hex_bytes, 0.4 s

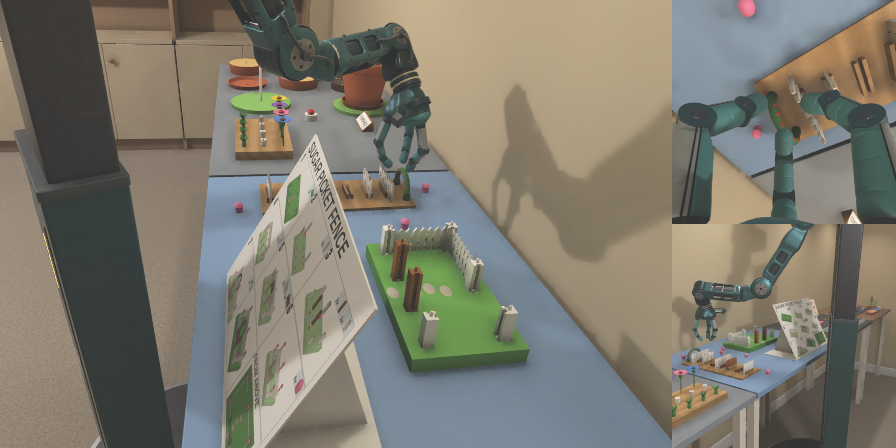R 163 447 1032, -1 100 -1, -65 0 76, 35, tips 0 -26 153, 22 13 153, -22 13 153. Base. Camera 559, 3 51 86, 100 -5 0

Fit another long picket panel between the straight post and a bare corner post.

723A2A96C8187E87F2C41800800800800800800800800800800800800
